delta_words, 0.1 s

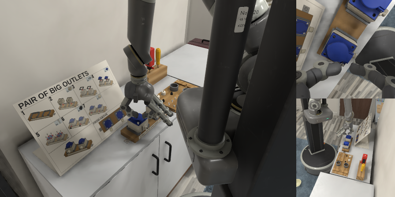R -37 566 662, 0 100 0, 98 0 -19, 14, tips 0 -20 158, 30 120 161, 0 17 160, -30 124 157. Base. Camera 674, 0 58 81, 100 1 0

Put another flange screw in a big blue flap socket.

R right 35 up 8 away 41 tipaway 0 open 1t500501500i500503496m500501500r500500500 B500500500
